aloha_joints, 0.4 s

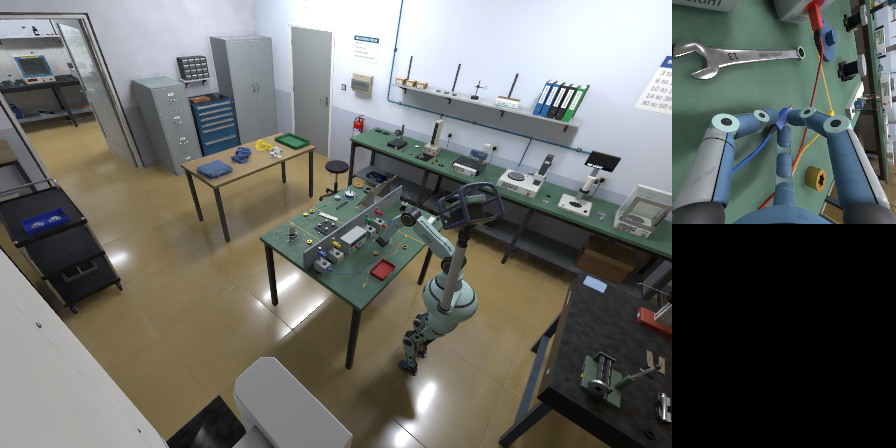R joints 5 51 101 91 -51 31, 527 -246 31, 16 -80 -58, -78 -46 42, 13, tips 0 -16 145, 11 6 144, -12 7 145. Torso joints 308. Base. Camera -149 1499 1551, 45 -66 -61, -80 -59 5
[0.088, 0.895, 1.759, 1.586, -0.889, 0.544, 0.09, 0.000, -0.016, 0.145, 0.011, 0.006, 0.144, -0.012, 0.007, 0.145, 0.308, 0.000, 0.000, 0.000]

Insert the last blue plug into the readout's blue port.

[0.092, 0.852, 1.776, 1.606, -0.889, 0.508, 0.10, 0.000, -0.016, 0.145, 0.013, 0.007, 0.145, -0.013, 0.006, 0.145, 0.308, 0.000, 0.000, 0.000]
